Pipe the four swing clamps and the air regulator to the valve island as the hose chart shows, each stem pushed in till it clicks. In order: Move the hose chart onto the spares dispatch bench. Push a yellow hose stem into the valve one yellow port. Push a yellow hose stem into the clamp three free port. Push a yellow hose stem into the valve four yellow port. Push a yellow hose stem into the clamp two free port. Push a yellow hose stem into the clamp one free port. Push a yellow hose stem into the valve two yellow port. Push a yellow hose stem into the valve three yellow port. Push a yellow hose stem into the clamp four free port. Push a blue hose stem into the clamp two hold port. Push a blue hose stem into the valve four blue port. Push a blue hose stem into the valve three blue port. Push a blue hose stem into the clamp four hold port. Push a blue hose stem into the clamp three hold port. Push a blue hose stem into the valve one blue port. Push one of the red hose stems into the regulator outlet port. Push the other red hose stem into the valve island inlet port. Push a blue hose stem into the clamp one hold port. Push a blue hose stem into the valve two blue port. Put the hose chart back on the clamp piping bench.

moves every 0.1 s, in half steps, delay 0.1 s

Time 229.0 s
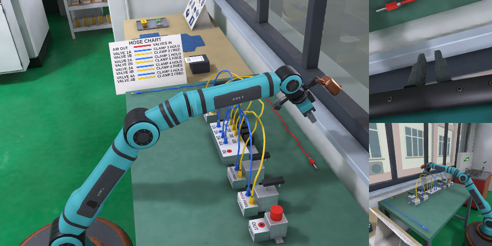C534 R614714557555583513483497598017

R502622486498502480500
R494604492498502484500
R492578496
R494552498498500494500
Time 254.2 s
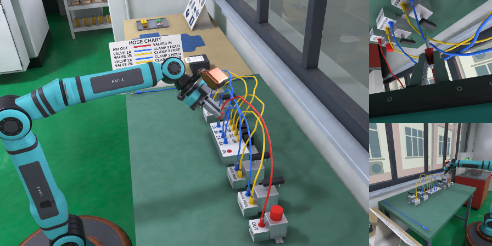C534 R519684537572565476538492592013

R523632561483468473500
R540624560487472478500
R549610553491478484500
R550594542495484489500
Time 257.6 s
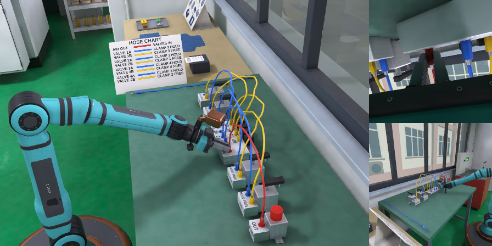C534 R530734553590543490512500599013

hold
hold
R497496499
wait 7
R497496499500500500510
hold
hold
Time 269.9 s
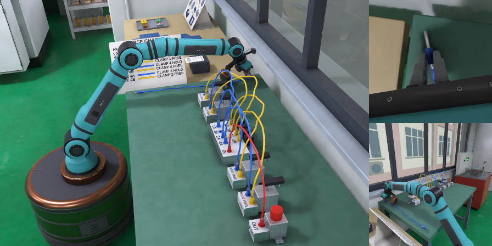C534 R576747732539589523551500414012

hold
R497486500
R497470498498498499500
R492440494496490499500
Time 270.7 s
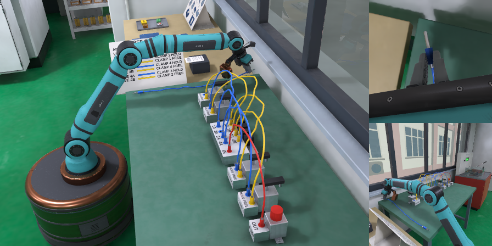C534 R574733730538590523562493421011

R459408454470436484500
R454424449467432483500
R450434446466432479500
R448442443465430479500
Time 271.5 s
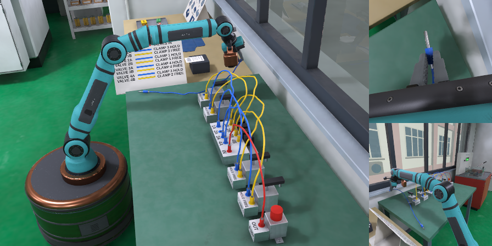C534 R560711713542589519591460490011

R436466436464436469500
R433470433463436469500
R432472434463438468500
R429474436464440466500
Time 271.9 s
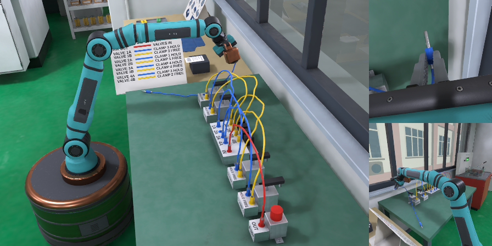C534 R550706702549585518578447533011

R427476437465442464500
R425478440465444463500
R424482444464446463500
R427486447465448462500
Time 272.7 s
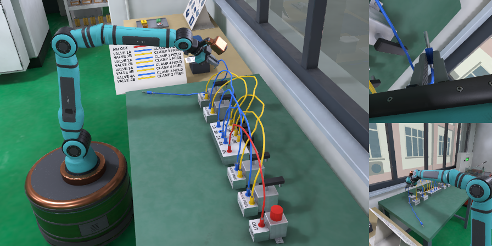C534 R527701684570568524514454588011

R442524465464466461500
R448534466463470461500
R453544471464474465500
R461554474467480469500
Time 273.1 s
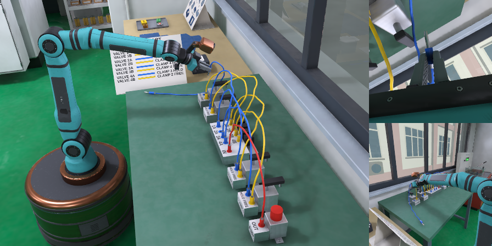C534 R517705678579556527486474595011

R469564478470484474500
R475568485477488479500
R482568488484490484500
R490556492490494490500
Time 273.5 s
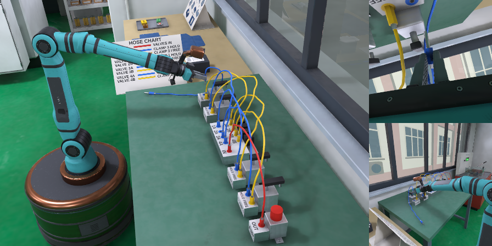C534 R511716674585546527472495596011

R494540494
R496522498
hold
R498500500
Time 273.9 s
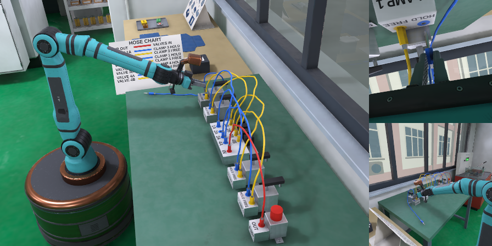C534 R510723673586544527470499596011

hold
hold
hold
hold
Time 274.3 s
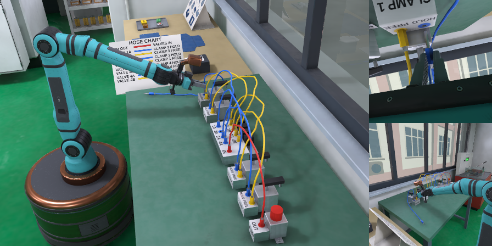C534 R510724673586544527470499596011

R498496502
hold
hold
hold
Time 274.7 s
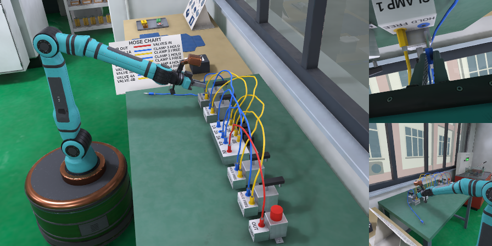C534 R510723673586544527470499595011

R498502500498500498500
R498510498
R498518498
R498522498
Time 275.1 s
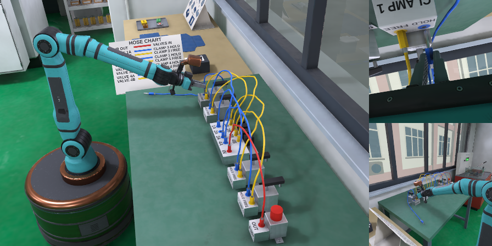C534 R510725673586544527470500595011

R498516500
hold
hold
hold
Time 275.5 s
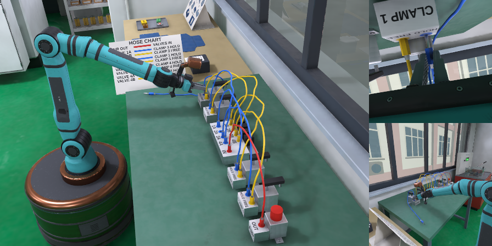C534 R510728673586544527470500595011

hold
R500512500
R500526500
R500538500
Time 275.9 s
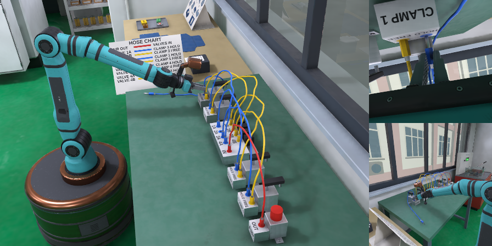C534 R510729673586544526470500595011

R500544500
R500548500
R502556500
R502556500
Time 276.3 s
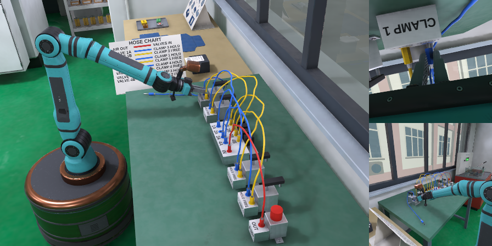C534 R510733673587541527470500595011

R502538500
R500522500
R500508500
R500498500
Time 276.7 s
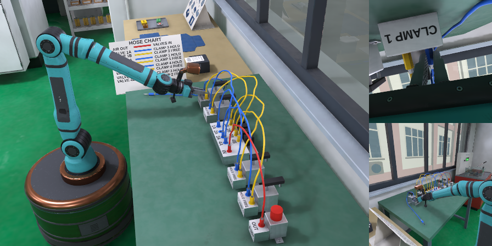C534 R510734673587540527470500595011

R500492500
hold
hold
hold
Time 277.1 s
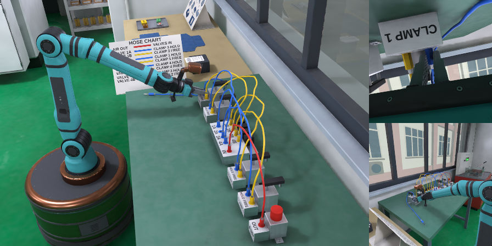C534 R510734673586544527470500595011

hold
R496496500500500500500
hold
hold
hold
R498496500
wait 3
R498496500500500500512
hold
hold
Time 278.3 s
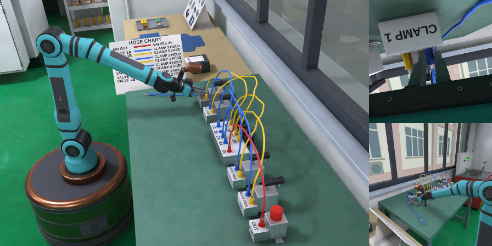C534 R510733673586544527470500595024

hold
R496498498
R486490496
R472480493
R448470487500498504500
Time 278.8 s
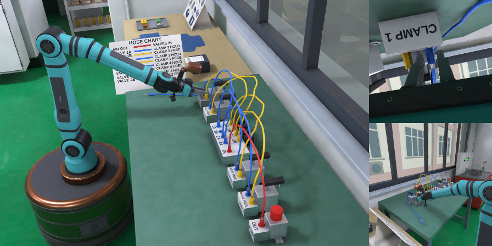C534 R510733673586544527470500595023

R426464484502496510500
R408460483503494518500
R396462488505492526500
R392468497504490536500
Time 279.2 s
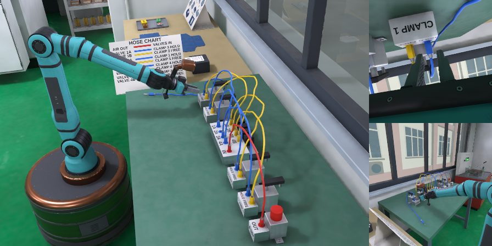C534 R499728670583547529468498595023

R391474505503490546503
R394480515499492556500
R395482522497496564500
R397484531491500569500
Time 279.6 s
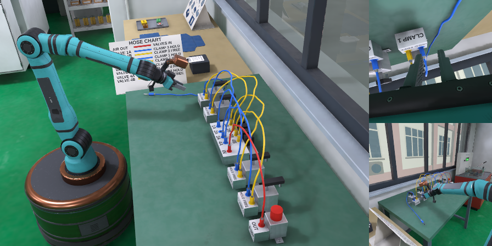C534 R482723671568565534465488593026

R399482540488504571504
R404482548483508572500
R407482554481512572503
R410486559479516574500
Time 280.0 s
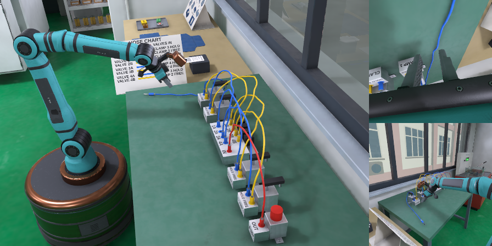C534 R465721677538588529473480594030

R414494565478520574500
R419506569477522574500
R425518569476524574503
R432536565478524570500
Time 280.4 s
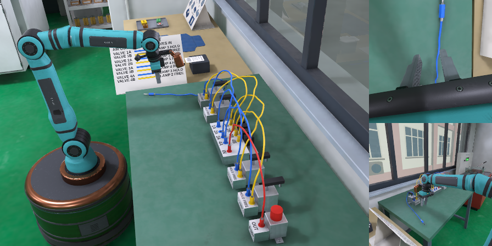C534 R450720687500599515491485599033

R440552558482524565500
R454564548486520553500
R467566535491514540500
R480556522496508524500
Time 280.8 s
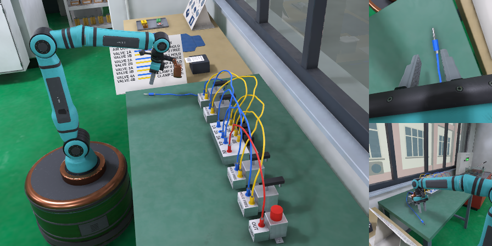C534 R440728696465594506509497600036

R490540512500504512500
R494522504
hold
hold
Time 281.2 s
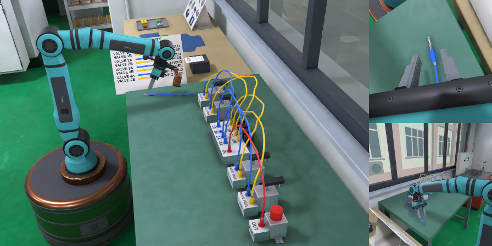C534 R438736699456589506513500599036

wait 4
R498498498
hold
hold
hold
R498488500
R498476498500500500496
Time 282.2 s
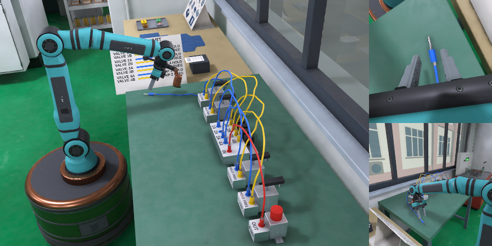C534 R438736699456589506513500599036

R498458496500498500500
R498448492500496500494
R496462488500494502500
R496486484500494502500
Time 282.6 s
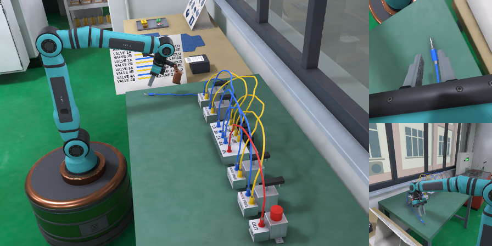C534 R438730699455589505512500599026

R496522486
R498548492
R498562496500498500500
R498564498
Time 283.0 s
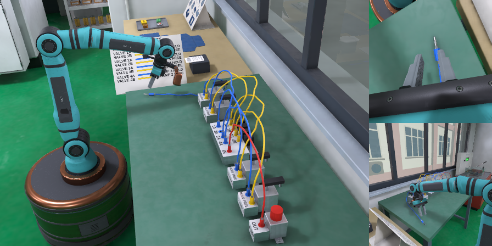C534 R438734697454589504510500600026

R496552498
R498538500
R498522504
R499512510
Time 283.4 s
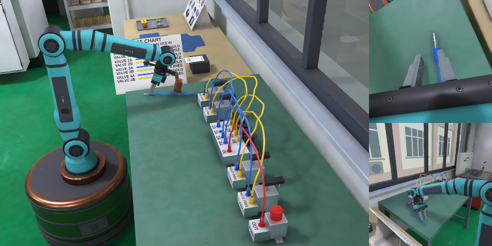C534 R438743697454589504509500600026

R499510514
R499514516
R499516510
R498516506
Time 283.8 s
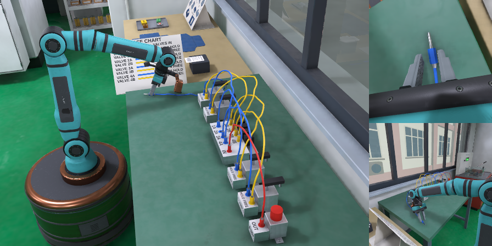C534 R438745699454589504509500600026

hold
R498504500
hold
R498498498500500500474
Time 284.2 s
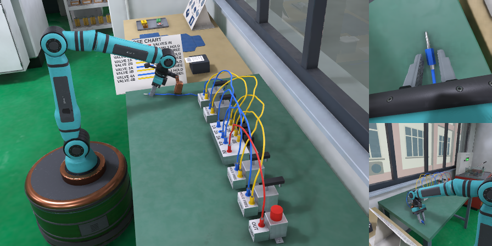C534 R438747699454589504509500600026

hold
hold
hold
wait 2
R498484498
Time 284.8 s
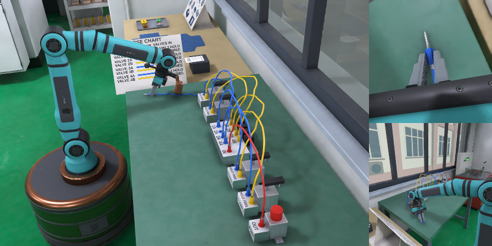C534 R438747699454589504509500600013

R500468496500500498500
R509440486500500496500
R518416473500498492500
R535396452503496484500
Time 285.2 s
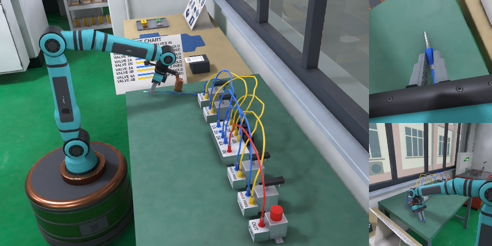C534 R439741698456590504509500600013

R550388432503492478500
R563392411501490472500
R574402398502490466500
R581414388502488462500
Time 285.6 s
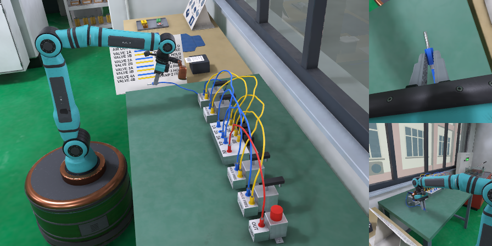C534 R448723687467594504505498600013

R587422385502488458500
R591428381503488456500
R592432379503490456500
R594436380503490456500
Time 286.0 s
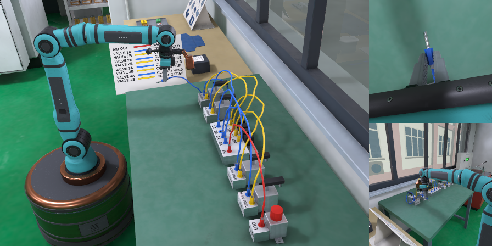C534 R465709665493600505496495600013

R596438380503490454500
R595440379503490454500
R595440377505490452500
R595444377505492452500
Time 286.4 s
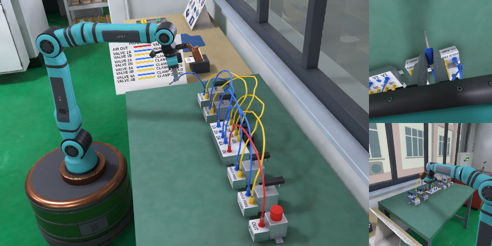C534 R479700647515599507490494599013

R595446375505492452500
R595450375505494450500
R592456370506494450500
R586468368506494448500
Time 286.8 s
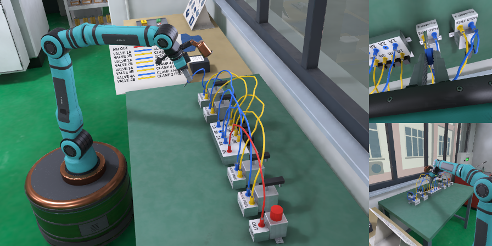C534 R495691627540591512483494598013

R581484367506496446500
R572512370506498446500
R563538378505502446500
R556572393505506448500
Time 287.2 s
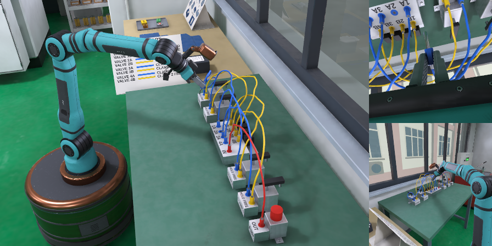C534 R508690605565574517479496598013

R550596412504508452500
R549614435503508458500
R548618458503508466500
R543610475503506476500
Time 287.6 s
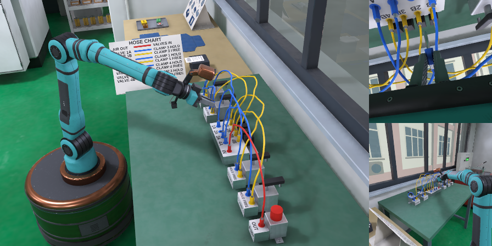C534 R518706591583554516481499598013

R535596489501506484500
R522568496
R512546501500502496500
R504522502
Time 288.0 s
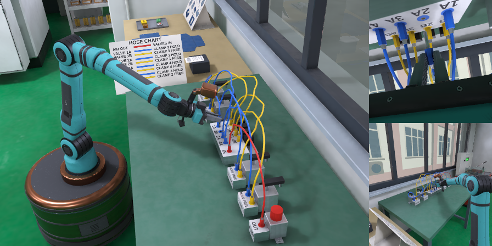C534 R523721588588546514484500599013

hold
hold
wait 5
R498496504
hold
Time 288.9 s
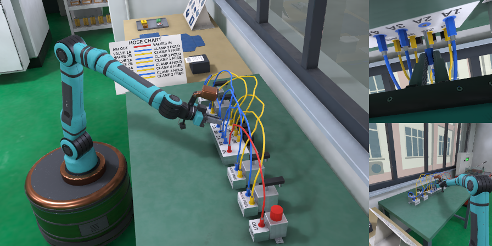C534 R524723588588545514484500599013

hold
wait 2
R500506502
R502514502
R502522502
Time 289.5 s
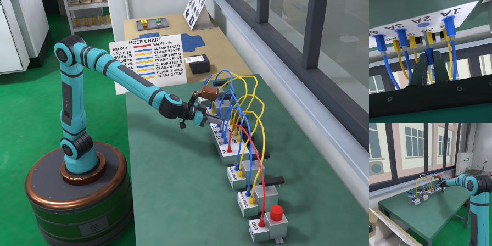C534 R524723588588545514484500599013

R500522500502500500500
R498516500
hold
hold
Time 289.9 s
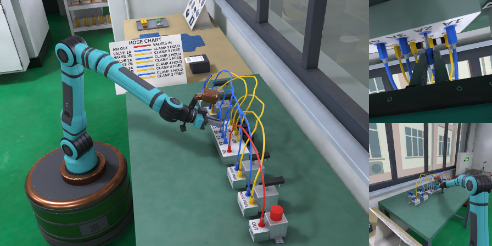C534 R524727588588545515484499599013

hold
hold
R498512502
R498526502
R500538502
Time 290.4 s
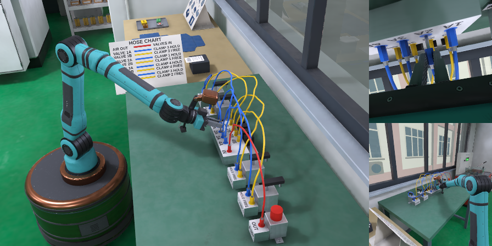C534 R524728588588545515484499599013

R500544502
R500548502
R502556502
R502552502
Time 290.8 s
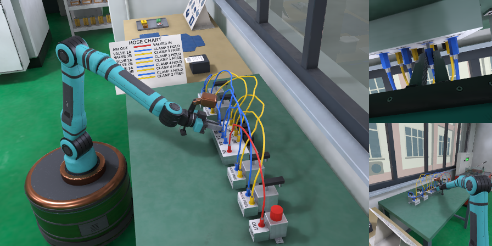C534 R524733588589543514484500599013

R500536502
R500522502
R500508502
R500500502
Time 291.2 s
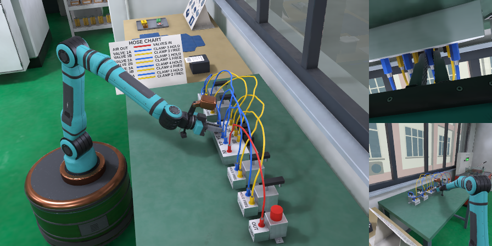C534 R524734588590541514484500599013

R500494502
R500492502
hold
hold
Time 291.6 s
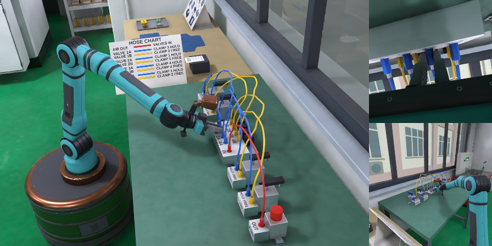C534 R524734588588545515484499599013

hold
R498496502500500500500
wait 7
R498496502500500500510
hold
hold
hold
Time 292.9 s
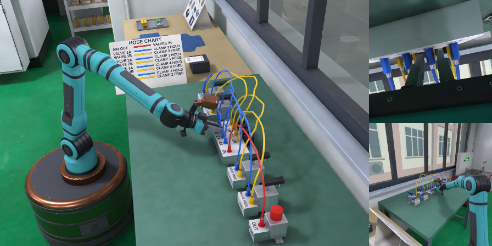C534 R524733589588545515484499599023

R496498500
R486488498
R467478496498500500500
R439462495498500502500
R411450498496500504506
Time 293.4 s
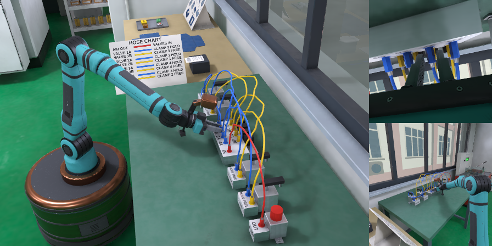C534 R522732588588545515484499599023

R389442500495500507500
R374436506491502509510
R369434513487502511500
R365432517483502512508
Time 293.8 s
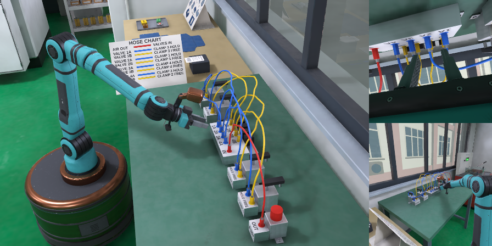C534 R506724588587548513484502599039

R367434519479500512500
R370436521477500513503
R381440519477502513500
R395446519479502510500
